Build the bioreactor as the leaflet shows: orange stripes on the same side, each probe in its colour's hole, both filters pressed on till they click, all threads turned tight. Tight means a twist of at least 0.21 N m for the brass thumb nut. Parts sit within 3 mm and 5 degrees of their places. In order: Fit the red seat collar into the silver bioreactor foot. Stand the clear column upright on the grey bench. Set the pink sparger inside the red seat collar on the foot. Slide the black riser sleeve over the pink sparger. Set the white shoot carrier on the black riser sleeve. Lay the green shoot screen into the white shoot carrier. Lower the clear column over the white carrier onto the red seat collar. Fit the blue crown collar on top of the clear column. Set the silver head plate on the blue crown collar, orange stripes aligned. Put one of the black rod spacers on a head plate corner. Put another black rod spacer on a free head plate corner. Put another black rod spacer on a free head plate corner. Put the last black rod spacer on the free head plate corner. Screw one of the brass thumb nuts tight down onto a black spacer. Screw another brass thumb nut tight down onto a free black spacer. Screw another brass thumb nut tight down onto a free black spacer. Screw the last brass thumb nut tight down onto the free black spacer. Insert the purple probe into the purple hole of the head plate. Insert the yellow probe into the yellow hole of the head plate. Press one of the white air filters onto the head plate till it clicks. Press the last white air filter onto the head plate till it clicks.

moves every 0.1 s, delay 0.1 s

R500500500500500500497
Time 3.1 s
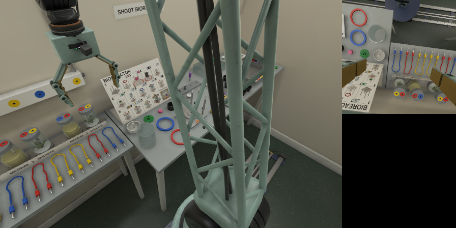C544 R421596380500600500426500433176e492446312

R506503501
R516509502499500500490
R529516504499499499500
R539522506499499498492
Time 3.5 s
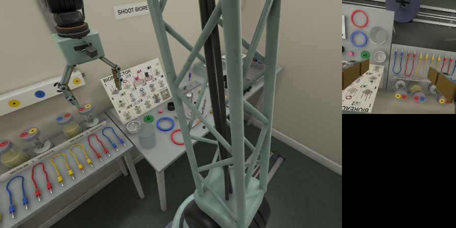C544 R425599381500600499426500432164e493446312

R544525507499499498500
R545527507499499498492
R545527506499499498500
R545527506499499497491
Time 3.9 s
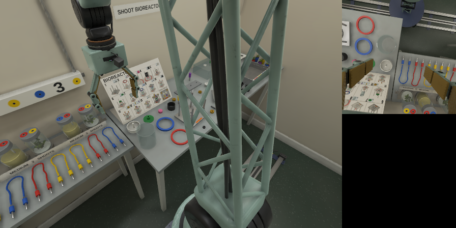C544 R444610384501600497428499431148e497446317

R546528506499499497500
R545529506499498496492
R545530507
R543530507500499496500
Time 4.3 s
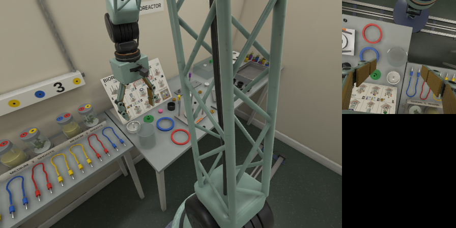C544 R463622386503600494429498429132e500448324

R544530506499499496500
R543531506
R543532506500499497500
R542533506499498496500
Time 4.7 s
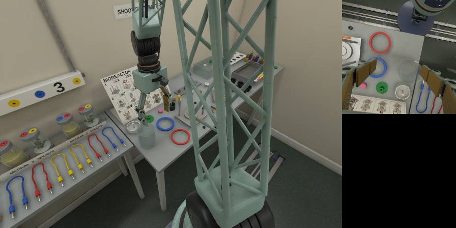C544 R482635389505600492430498429132e502451336

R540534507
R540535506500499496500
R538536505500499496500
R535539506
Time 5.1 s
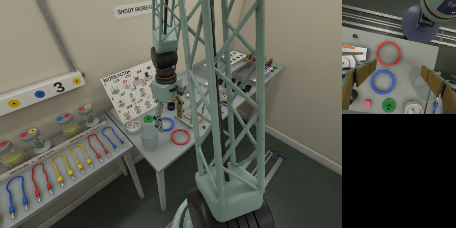C544 R499650392508599490431498428132e506458351

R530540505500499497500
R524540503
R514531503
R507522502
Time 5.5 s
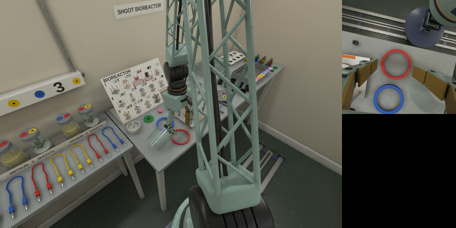C544 R511666393509599488432497427128e510468369

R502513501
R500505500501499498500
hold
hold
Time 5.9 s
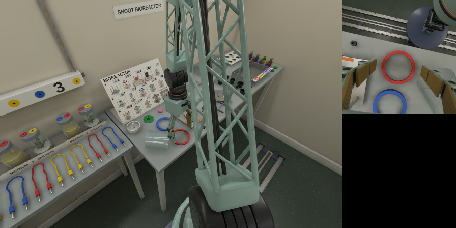C544 R512671394511599489432499426132e509473375

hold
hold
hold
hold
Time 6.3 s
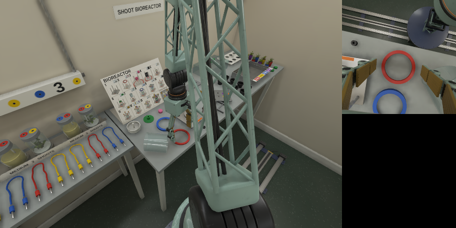C544 R512671394511599489432500426132e509473375

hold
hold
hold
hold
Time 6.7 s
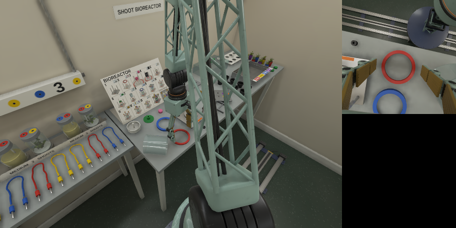C544 R512671394511599489432500426132e509473375

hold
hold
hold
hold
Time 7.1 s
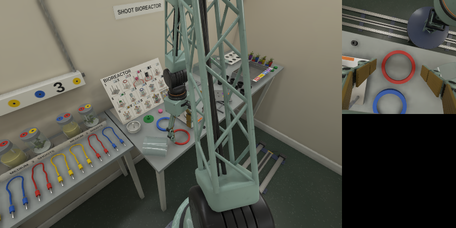C544 R512671394511599489432500426132e509473375

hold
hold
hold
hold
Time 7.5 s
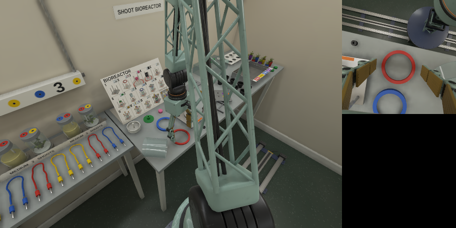C544 R512671394511599489432500426132e509473375

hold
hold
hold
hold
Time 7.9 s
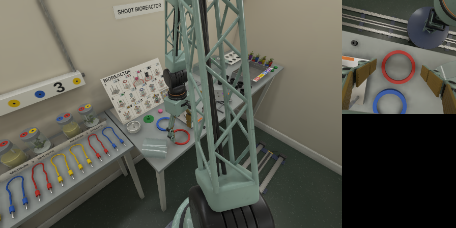C544 R512671394511599489432500426132e509473375

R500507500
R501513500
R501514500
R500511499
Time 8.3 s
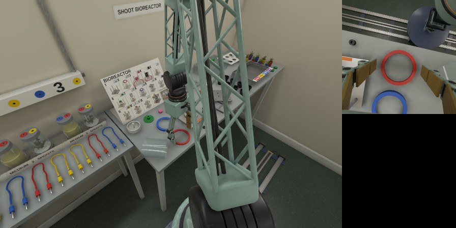C544 R513675394511599489432500426132e508475377

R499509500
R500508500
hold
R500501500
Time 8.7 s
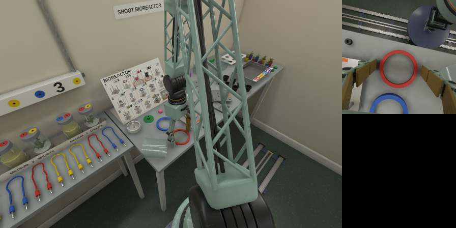C544 R512678394512599489432500426132e507478381

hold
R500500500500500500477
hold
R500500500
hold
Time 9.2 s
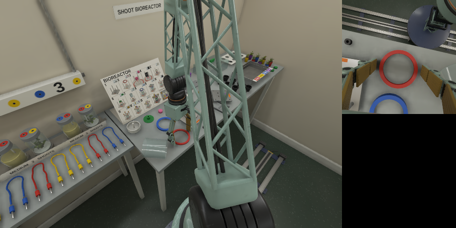C544 R512678394511599489432500426127e507479382

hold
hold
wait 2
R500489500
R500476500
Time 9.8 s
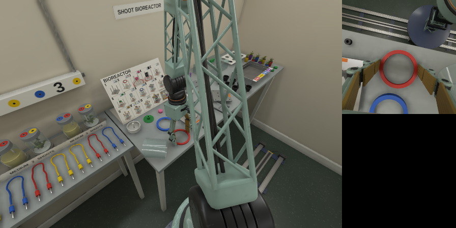C544 R512678394511599489432500426112e507479382

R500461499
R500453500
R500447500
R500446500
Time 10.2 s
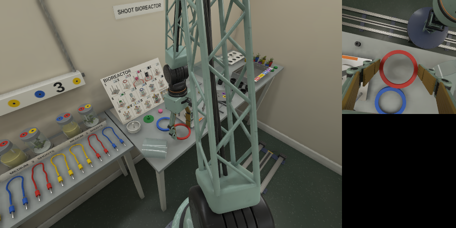C544 R512663394511599490433500426112e510467367

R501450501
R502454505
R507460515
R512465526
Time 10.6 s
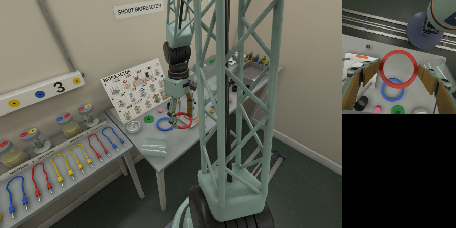C544 R513641394511599490432500426112e515455347

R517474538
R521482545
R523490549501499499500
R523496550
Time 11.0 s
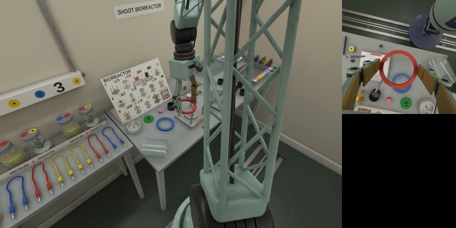C544 R519629409510599488432498426112e520453345

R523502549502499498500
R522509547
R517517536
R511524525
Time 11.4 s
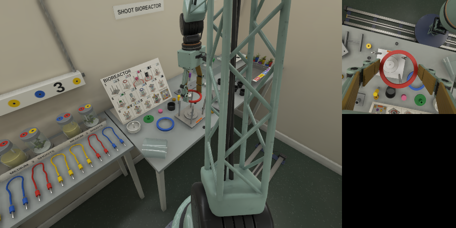C544 R528629429511599488433498426112e524460358

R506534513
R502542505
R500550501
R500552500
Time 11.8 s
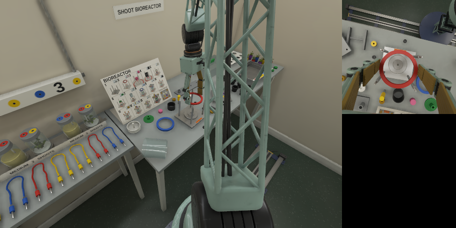C544 R531643436512599489433499426112e525468370

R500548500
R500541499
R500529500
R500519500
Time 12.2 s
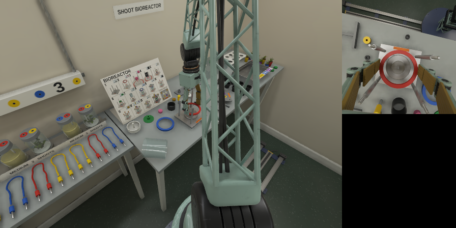C544 R531663436512599489433500425112e524479384

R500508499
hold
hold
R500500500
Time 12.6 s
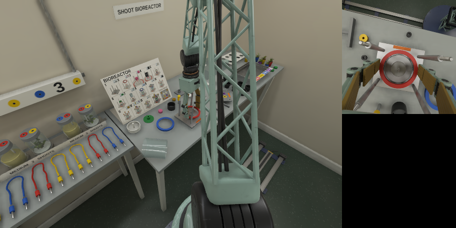C544 R531668436512599490433500425112e524481387

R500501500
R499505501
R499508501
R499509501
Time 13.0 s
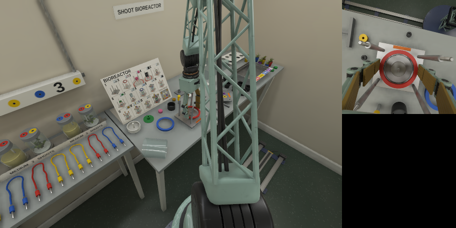C544 R531669436512599490433500425112e524482388

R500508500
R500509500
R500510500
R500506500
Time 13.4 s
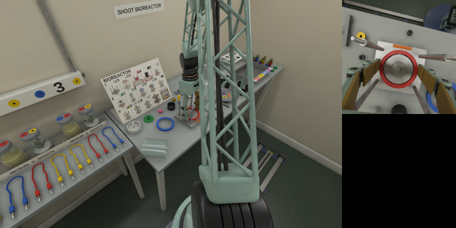C544 R531673436512599490433500425112e524485390

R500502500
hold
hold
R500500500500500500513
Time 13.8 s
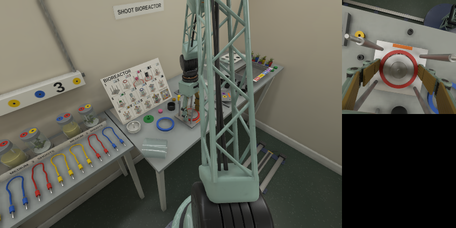C544 R531674436512599490433500425112e524486391

hold
hold
hold
R500498500
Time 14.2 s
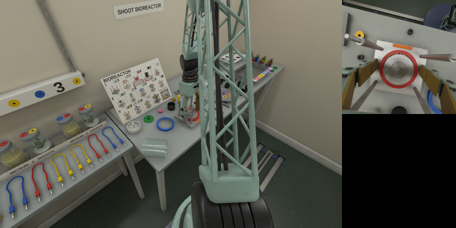C544 R531674436512599490433500425126e524486391

R500488500
R500476500
R500461500
R500450500
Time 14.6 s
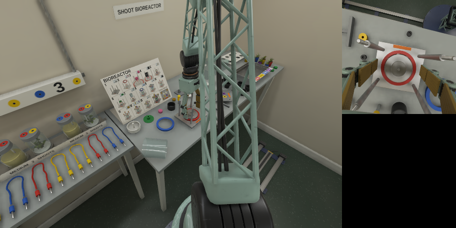C544 R531667436512599490433500425126e524482388

R500444500
R500445500
R500451501
R500458500
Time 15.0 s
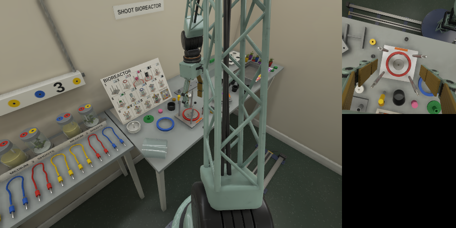C544 R531644436512599491433501425126e525469372

R500470501
R500480501
R500490501
hold
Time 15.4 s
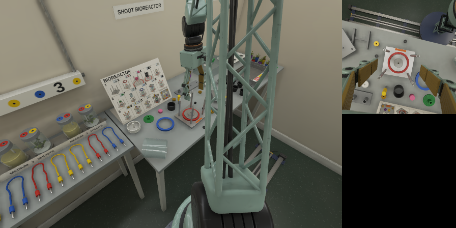C544 R531632436512599490433501425126e525463363

hold
hold
B500501500
B500507500
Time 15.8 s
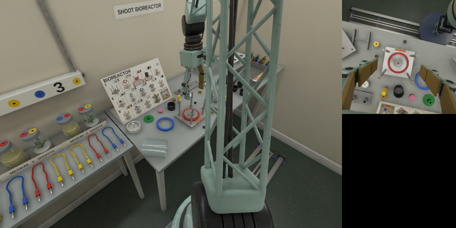C544 R531632436512599490433500425126e525463363

B500519500
B500533500
B500544500
B499552500
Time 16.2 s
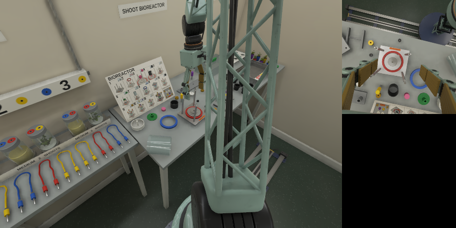C544 R531632436511599489433499426126e527463365

B499557501
B500558501
R499500500 B500555500
B499549500
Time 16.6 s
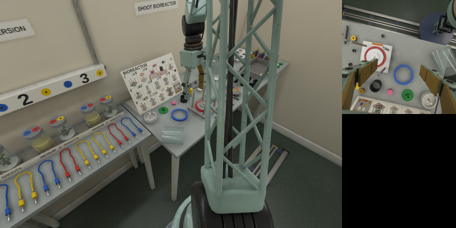C544 R531632436512599490433500425126e528463365

B500540500
B500528500
B500514500
hold
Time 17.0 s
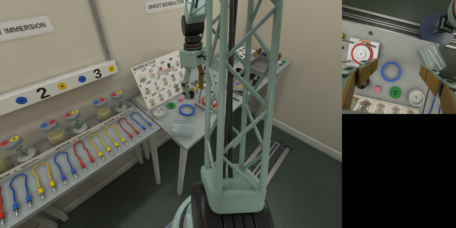C544 R531632436512599490433501425126e526463364

hold
hold
hold
hold
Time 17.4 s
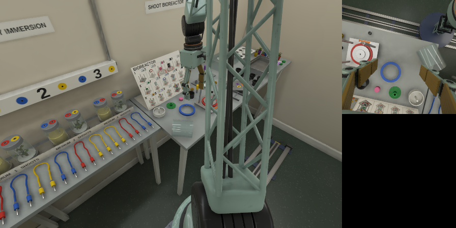C544 R531632436512599490433500425126e525463363

hold
hold
R499495498499504499500
R499491494498510498500
